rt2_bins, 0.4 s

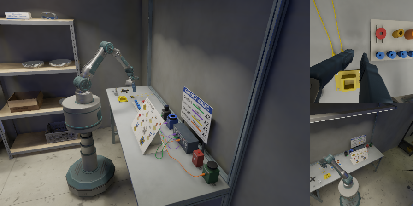R 484 366 117, 23 -8 -97, -1 -100 8, 21. Base. Camera 615 -1714 957, 4 90 -43, 100 -3 3

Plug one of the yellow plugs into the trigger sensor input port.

0 109 168 114 101 148 174 195 128 128 128
